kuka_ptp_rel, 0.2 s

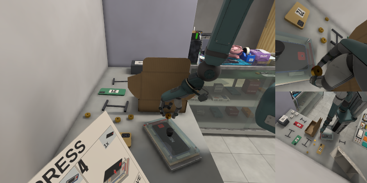R joints -33 33 139 -29 0, 398 240 55, -1 0 -100, 84 54 0, 14, tips 15 26 124, 15 67 126, 7 45 69. Torso joints 722. Base. Camera 78 664 452, 68 -55 -49, -62 -78 1

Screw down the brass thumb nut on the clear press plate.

PTP_REL {A1 0.00, A2 0.03, A3 -0.05, A4 0.03, A5 0.00}
GRIP(16.6)
SET_thumb({thumb_x -8.6, thumb_y 1.3, thumb_z 0.0})
SET_index({index_x 7.9, index_y -2.3, index_z -0.1})
